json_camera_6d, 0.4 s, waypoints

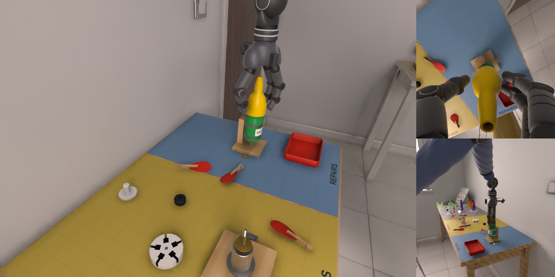R 140 -100 688, -2 84 54, 86 -26 43, 66, tips 0 -45 176, 15 44 178, -15 44 178. Base. Camera 436, 1 -84 -54
{"arm": {"position": [0.140, -0.100, 0.688], "rotation": [-0.504, -0.474, 0.723, 0.864, -0.259, 0.432], "gripper": 0.066, "thumb": [0.000, -0.045, 0.176], "index": [0.015, 0.044, 0.178], "middle": [-0.015, 0.044, 0.178]}, "base": [0.000, 0.000, 0.000]}

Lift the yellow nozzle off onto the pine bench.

{"arm": {"position": [0.139, -0.101, 0.690], "rotation": [0.255, -0.516, 0.818, 0.967, 0.150, -0.207], "gripper": 0.067, "thumb": [0.000, -0.045, 0.176], "index": [0.015, 0.044, 0.178], "middle": [-0.015, 0.044, 0.178]}, "base": [0.000, 0.000, 0.000]}
